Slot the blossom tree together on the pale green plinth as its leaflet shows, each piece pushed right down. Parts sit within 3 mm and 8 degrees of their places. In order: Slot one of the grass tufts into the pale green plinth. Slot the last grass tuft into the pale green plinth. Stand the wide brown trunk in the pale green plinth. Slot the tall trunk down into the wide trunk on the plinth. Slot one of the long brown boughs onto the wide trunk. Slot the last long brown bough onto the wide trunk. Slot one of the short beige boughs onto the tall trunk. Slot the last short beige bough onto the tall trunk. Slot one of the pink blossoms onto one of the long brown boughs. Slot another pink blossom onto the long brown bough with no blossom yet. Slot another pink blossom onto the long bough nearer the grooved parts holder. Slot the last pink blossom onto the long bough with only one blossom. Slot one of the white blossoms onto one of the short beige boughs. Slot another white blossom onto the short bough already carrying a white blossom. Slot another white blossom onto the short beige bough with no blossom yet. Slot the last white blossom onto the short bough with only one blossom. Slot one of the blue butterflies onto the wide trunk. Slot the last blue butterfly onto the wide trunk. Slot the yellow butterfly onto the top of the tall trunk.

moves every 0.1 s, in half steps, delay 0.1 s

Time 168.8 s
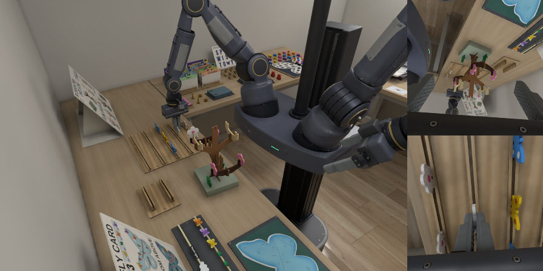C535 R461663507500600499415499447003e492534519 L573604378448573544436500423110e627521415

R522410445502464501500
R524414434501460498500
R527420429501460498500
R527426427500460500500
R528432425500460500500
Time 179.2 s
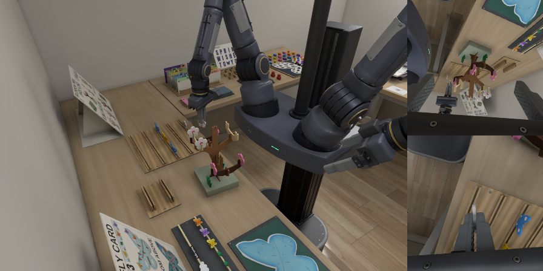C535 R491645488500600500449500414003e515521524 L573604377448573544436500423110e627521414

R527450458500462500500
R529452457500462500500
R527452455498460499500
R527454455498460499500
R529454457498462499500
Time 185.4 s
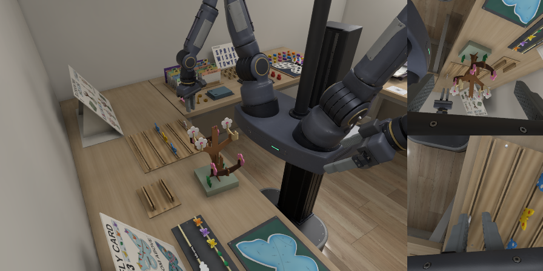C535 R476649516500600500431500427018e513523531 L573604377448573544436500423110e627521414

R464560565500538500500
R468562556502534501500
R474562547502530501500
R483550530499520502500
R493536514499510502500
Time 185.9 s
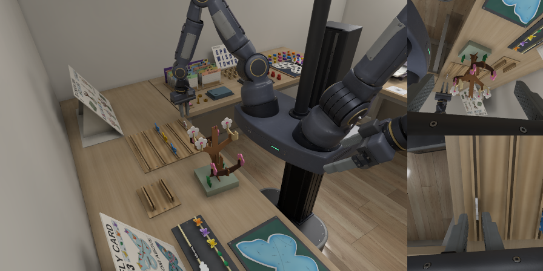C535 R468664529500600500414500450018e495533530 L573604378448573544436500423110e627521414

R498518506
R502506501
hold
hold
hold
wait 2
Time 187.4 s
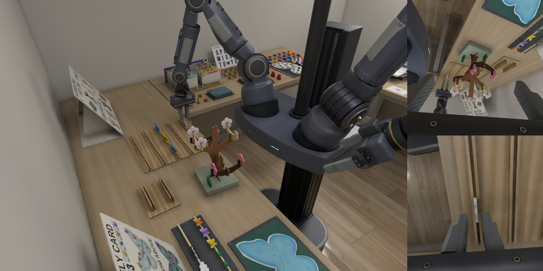C535 R468669529500600500413500451018e491536529 L573604378448573544436500423110e627521414

R500532500
R502524501500500500500
hold
hold
hold
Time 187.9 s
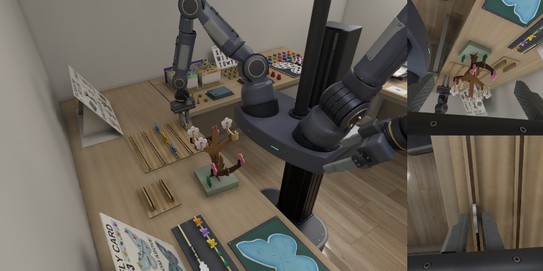C535 R467674529500600500413500451018e486540529 L573604378448573544436500423110e627521414

R502500501500500500481
hold
hold
hold
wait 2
R502494501
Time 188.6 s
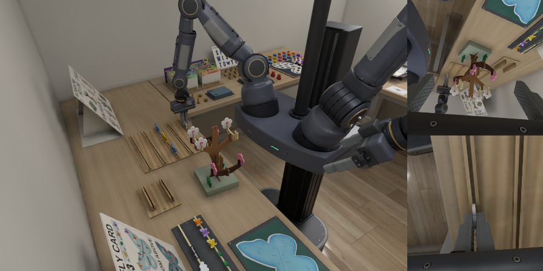C535 R467674529500600500413500451004e486540529 L573604378448573544436500423110e627521414

R502488501
R503476499
R504460498500498500500
R509440487500490500500
R517424470500480500500
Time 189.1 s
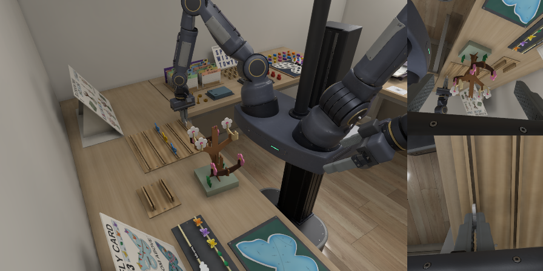C535 R468668529500600500413500450003e493534528 L573604378448573544436500423110e627521414

R528414454500472500500
R536416442500468500500
R539420433500466500500
R541424426500464500500
R544432426498464499500
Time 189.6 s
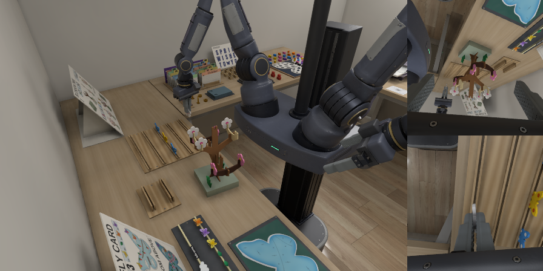C535 R476647514500600500430500429003e516521531 L573604377448573544436500423110e627521414

R546434423498462499500
R545438420501462498500
R547442418501462498500
R548444416498462499500
R549444415498460499500
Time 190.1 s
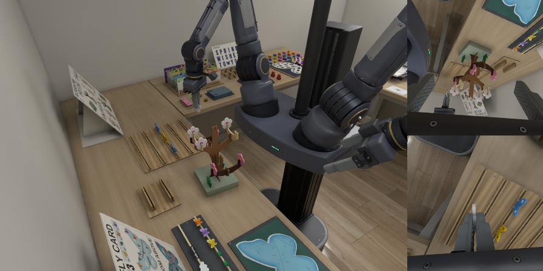C535 R488630494500600501458501409003e526520538 L573604377448573544436500423110e627521414

R550446413498460499500
R551450411499462497500
R550454409499462497500
R550458409498462499500
R553458408498462499500
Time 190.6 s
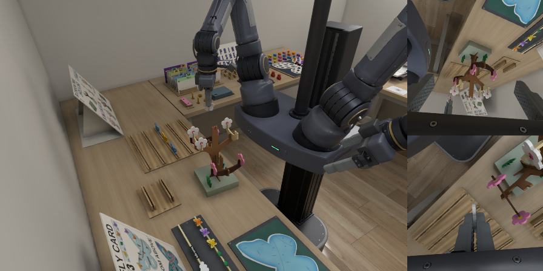C535 R500617470500600501492501400003e524519532 L573604377448573544436500423110e627521414

R551464411498464499500
R554470406498464499500
R554478406500466500500
R551492411500468500500
R545512420498470499500e482508421
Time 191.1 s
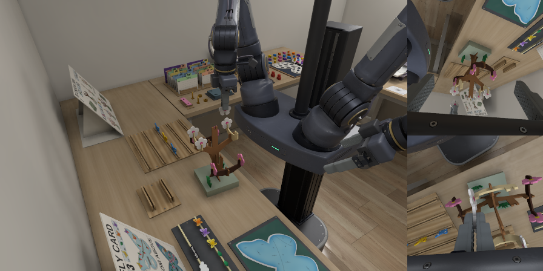C535 R514609446500600501524501403003e521518514 L573604377448573544436500423110e627521415

R536528442498476499500e483512434
R520534470498486499500
R507526490
hold
R501502503
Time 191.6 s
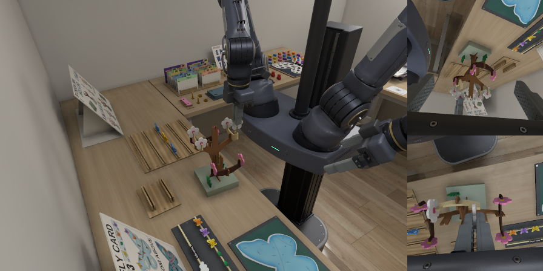C535 R520615435500600500538500408003e518520504 L573604377448573544436500423110e627521415

hold
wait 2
R499500504
hold
R499498504
R499498504
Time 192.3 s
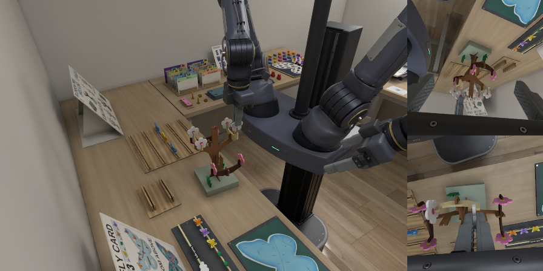C535 R520616435500600500538500408003e518520504 L573604377448573544436500423110e627521415

hold
hold
R500498507492500497500
R499500509486500496500
R499504509488500497500
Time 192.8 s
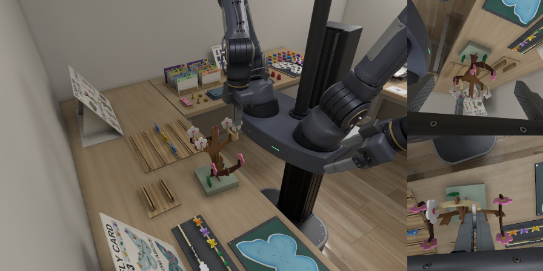C535 R520615436501600497538497408003e518520508 L573604377448573544436500423110e627521415

R499512504
R502516501
R503516499
R503518499503500502500
R503522499508500503500
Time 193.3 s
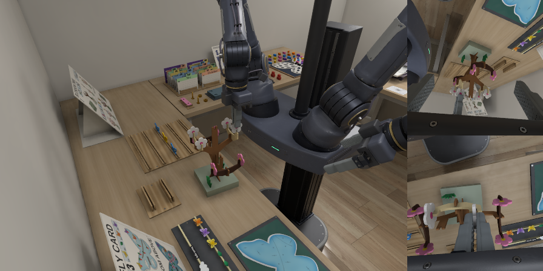C535 R520619436502600494538493408003e518520506 L573604377448573544436500423110e627521415

R501524498509500504500
R501522498507500504500
R502512501505500503500
hold
hold
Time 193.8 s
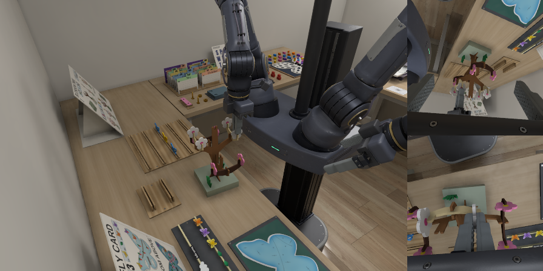C535 R520624435499600500538501408003e518521500 L573604377448573544436500423110e627521415

R501500503498500499515
hold
hold
hold
R501496503
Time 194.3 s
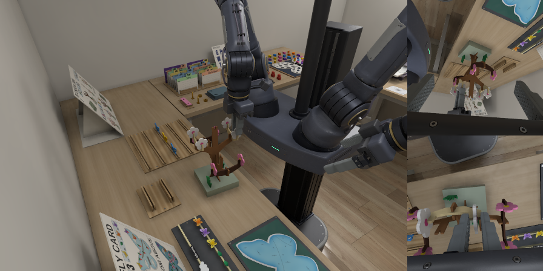C535 R520624435500600500538500408018e517521500 L573604377448573544436500423110e627521415

R501482503
R499466504
R488448511500508500500
R473440523500518500500
R450460539500528500500
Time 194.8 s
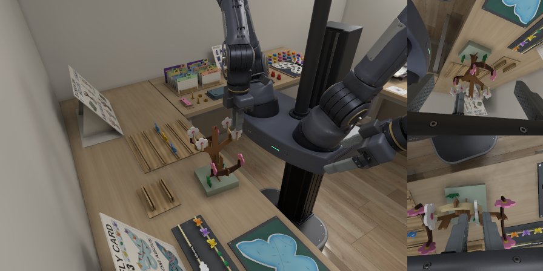C535 R519616436500600500535500406018e519520507 L573604377448573544436500423110e627521414

R435492551500534500500
R428516555500536500500
R432528553500536500500
R434534553502538501500
R438538550502538501500
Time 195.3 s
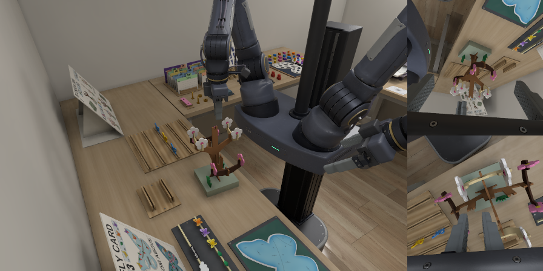C535 R502617449500600500504500400018e517520516 L573604377448573544436500423110e627521415

R440542547500538500500
R442544545499538502500
R443544544499538502500
R444546545500536500500
R447548541500536500500
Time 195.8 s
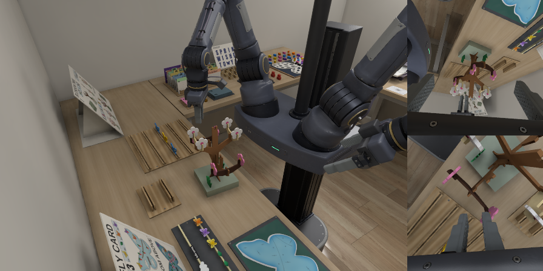C535 R486628461500600500470500405018e513521515 L573604377448573544436500423110e627521415

R445550543499538502500
R447550541499538502500
R448552543500536500500
R449556541500536500500
R450558539500536500500
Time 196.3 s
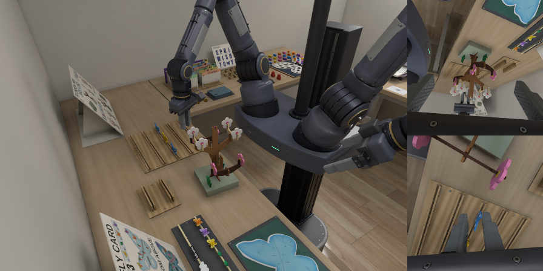C535 R472642471501600500440500420018e504526510 L573604377448573544436500423110e627521415

R451562538501536503500
R451566538501538503500
R458570535500536500500
R465566527500530500500
R478554519499520502500
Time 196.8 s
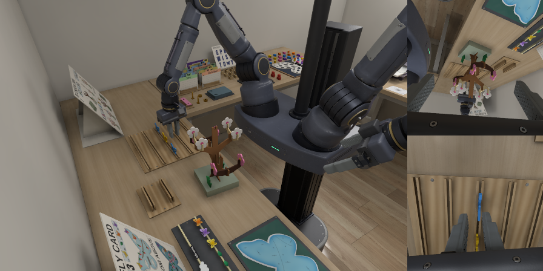C535 R459660480501600500417501444018e491536503 L573604377448573544436500423110e627521415

R491538511499510502500
R498518503499504502500
hold
hold
hold
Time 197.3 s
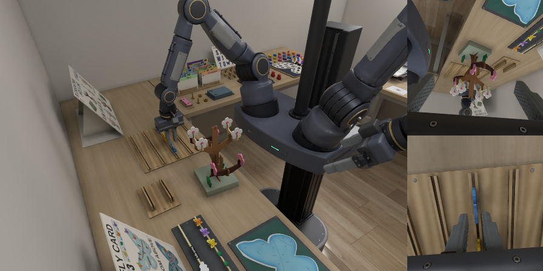C535 R457667482500600500413500450018e488539501 L573604377448573544436500423110e627521415

hold
R502500501
R501508503
R498520503500502500500
R498528503
R499528502
R502520501
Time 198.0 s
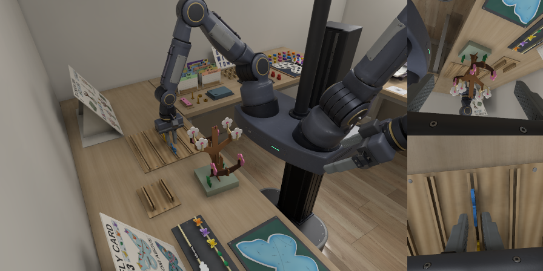C535 R456671482500600500413500451018e485543499 L573604377448573544436500423110e627521415

hold
hold
hold
R501498503500500500481
hold
hold
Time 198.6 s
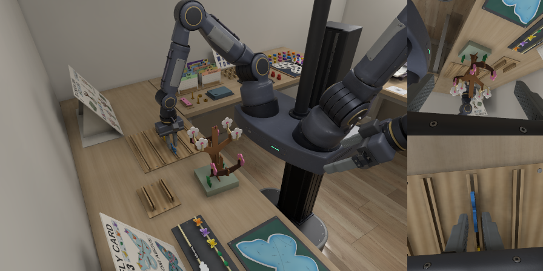C535 R456673482500600500413500451018e484543499 L573604377448573544436500423110e627521415

hold
hold
hold
R502496501
R502490501
R502476501500498500500
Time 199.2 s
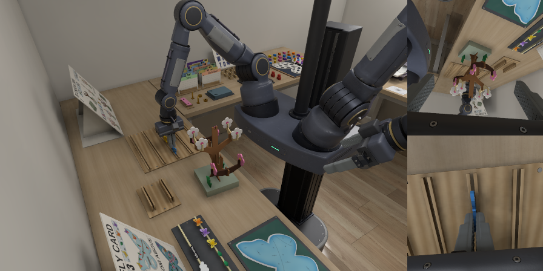C535 R456673482500600500413500451003e485543499 L573604377448573544436500423110e627521415

R502460501500496500500
R504444498500488500500
R509432494500474500500e535462535
R512428489500466500500
R517430485501462498500
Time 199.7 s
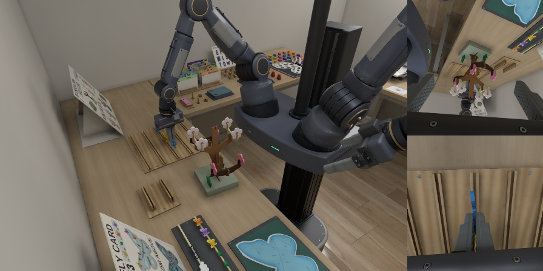C535 R457660481499600500420499440003e493534506 L573604377448573544436500423110e627521415

R522436481501462498500
R526438479500460500500
R530442476500462500500
R530448472500462500500
R532452469500462500500
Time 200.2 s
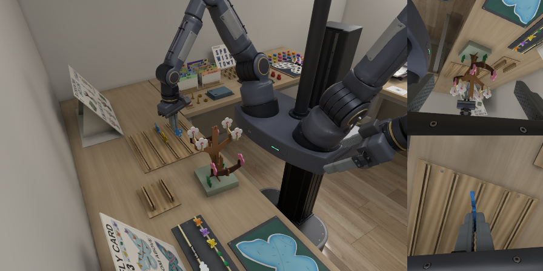C535 R464643476500600500445500416003e503527513 L573604377448573544436500423110e627521415

R534454470501462498500
R538456468499462497500
R539458466498462499500
R540462464500462500500
R541466463500462500500
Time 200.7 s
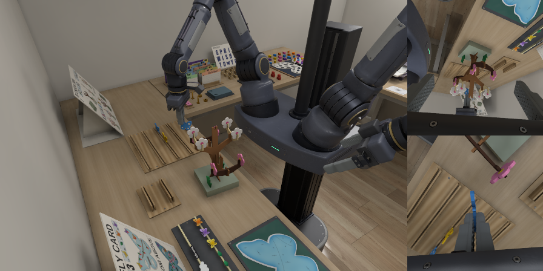C535 R473632467500600500477500403003e508523516 L573604377448573544436500423110e627521415

R544470462500462500500
R545472460500462500500
R547478457500462500500
R550484456498462499500
R551498455498462499500
